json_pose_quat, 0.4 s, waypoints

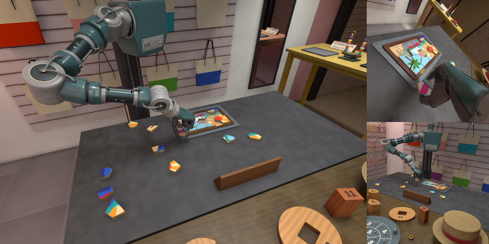R 388 -118 68, -1 0 -100, 28 96 -1, 28, tips 15 15 125, 15 72 125, 7 44 65, -10 41 58, -21 41 53. Base. Camera 806 -601 562, -53 62 -58, 77 64 -3
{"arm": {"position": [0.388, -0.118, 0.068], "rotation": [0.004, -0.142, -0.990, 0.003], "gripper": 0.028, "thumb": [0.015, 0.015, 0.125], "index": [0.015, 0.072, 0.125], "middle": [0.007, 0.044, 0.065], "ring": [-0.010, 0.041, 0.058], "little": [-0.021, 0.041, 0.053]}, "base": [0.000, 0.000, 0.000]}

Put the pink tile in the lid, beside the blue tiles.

{"arm": {"position": [0.379, 0.016, 0.051], "rotation": [0.003, -0.173, -0.985, 0.001], "gripper": 0.012, "thumb": [0.016, 0.024, 0.124], "index": [0.016, 0.064, 0.124], "middle": [0.007, 0.044, 0.064], "ring": [-0.010, 0.042, 0.057], "little": [-0.021, 0.041, 0.052]}}
